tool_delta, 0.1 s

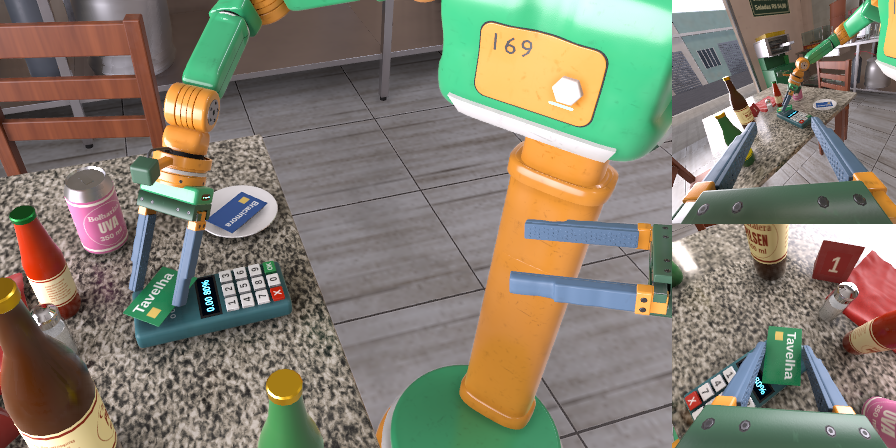R -225 584 539, -22 82 -53, -92 1 40, 54. L 176 404 413, -92 20 35, 38 15 91, 80. Camera 1402, 0 66 75, 100 1 0

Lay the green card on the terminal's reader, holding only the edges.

R494500508501500499495 L500500500500500500500
